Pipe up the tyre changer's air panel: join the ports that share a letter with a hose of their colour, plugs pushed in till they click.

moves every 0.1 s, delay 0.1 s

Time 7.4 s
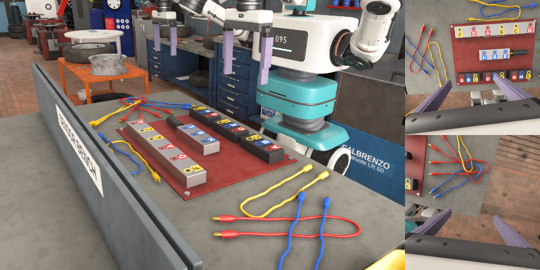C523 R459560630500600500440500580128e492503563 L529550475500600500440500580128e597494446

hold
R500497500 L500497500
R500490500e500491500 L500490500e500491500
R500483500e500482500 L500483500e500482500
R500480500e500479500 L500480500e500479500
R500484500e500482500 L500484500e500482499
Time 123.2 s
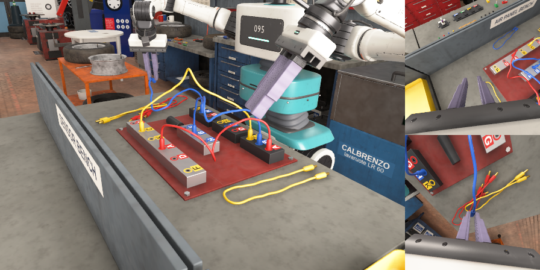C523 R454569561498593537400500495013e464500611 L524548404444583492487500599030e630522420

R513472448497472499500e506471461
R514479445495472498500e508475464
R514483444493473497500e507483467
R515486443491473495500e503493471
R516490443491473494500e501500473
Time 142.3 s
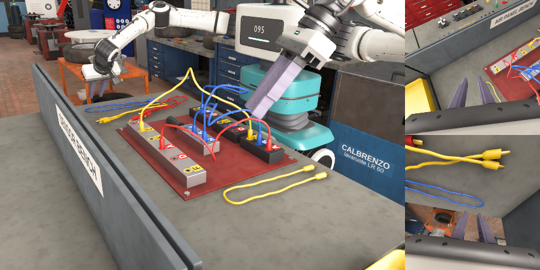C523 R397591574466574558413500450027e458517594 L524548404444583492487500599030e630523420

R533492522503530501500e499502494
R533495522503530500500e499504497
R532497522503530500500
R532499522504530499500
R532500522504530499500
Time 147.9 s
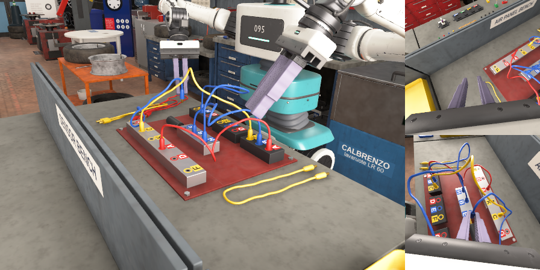C523 R485578510509582443401500484013e463512620 L524548404444583492487500599030e630523420

R503530487496497499500
R502520493
R500510497
hold
hold
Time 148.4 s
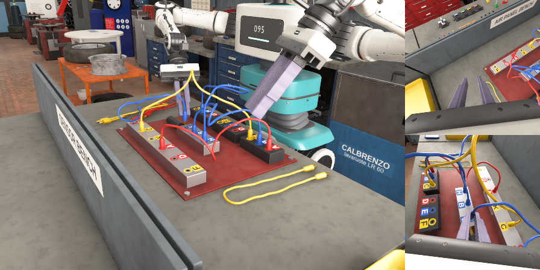C523 R486589505512579439402500480013e461517617 L524548404444583492487500599030e630523420

hold
hold
hold
hold
hold
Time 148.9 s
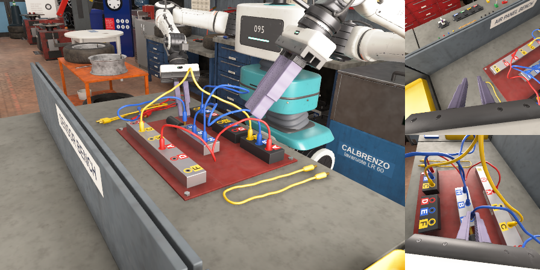C523 R486589505512579440402500480013e461517617 L524548404444583492487500599030e630523420

hold
hold
hold
hold
hold
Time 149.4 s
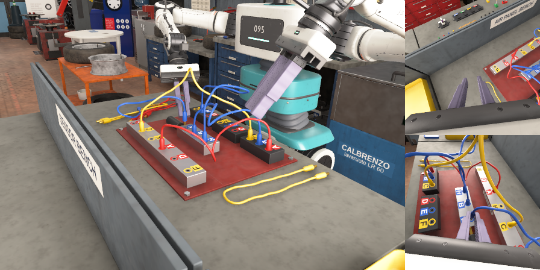C523 R486589505512579440402500480013e461517617 L524548404444583492487500599030e630523420

hold
hold
hold
hold
hold
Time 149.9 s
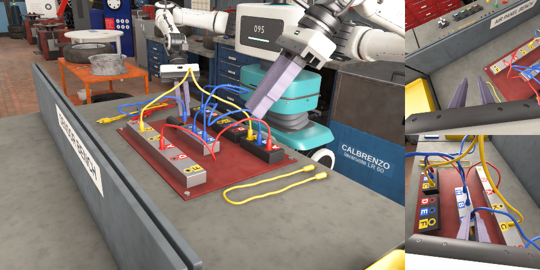C523 R486589505512579440402500480013e461517617 L524548404444583492487500599030e630523420

hold
hold
hold
hold
hold
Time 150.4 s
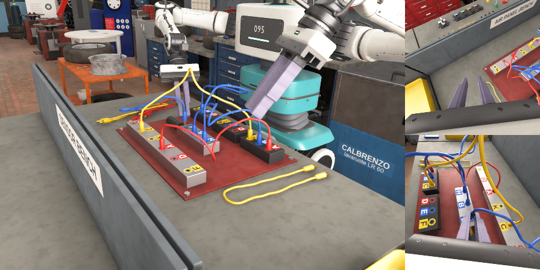C523 R486589505512579440402500480013e461517617 L524548404444583492487500599030e630523420

R500503500499500500500
R500506501497500499500
R500508501
R500509500
R500511500
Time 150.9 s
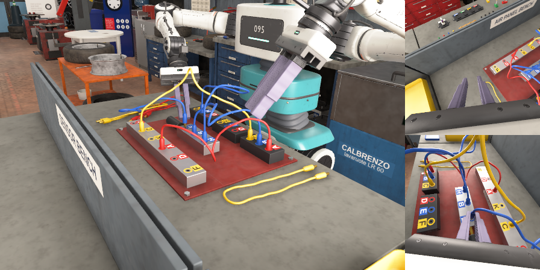C523 R486592505513577437402501480013e461520618 L524548404444583492487500599030e630523420

R500512500
R500515502502500500500
R501520503504500499500e497501492
R501521504506500499500e497502489
R501524505e497505488
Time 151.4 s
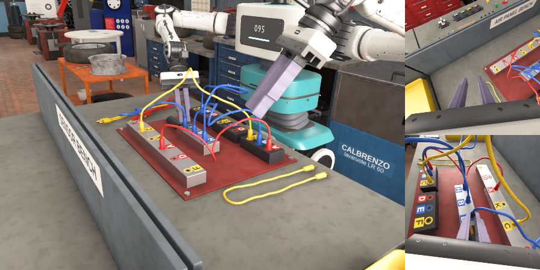C523 R486595505514576437402501480013e461521617 L525548404444582492487500599030e630523420

R501524506
R501519505
R500508503504500500500
R500499500502500500500
R500496500501500500500
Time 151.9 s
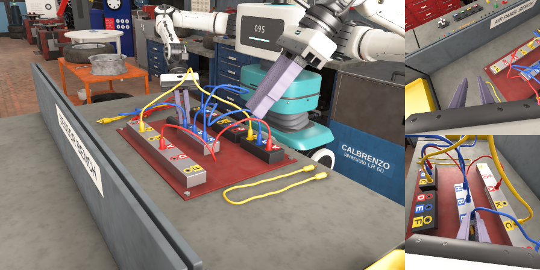C523 R486596505513576437402501480013e461521617 L524549404444583492487500599030e630523420

hold
hold
hold
R499496500499500500512
hold
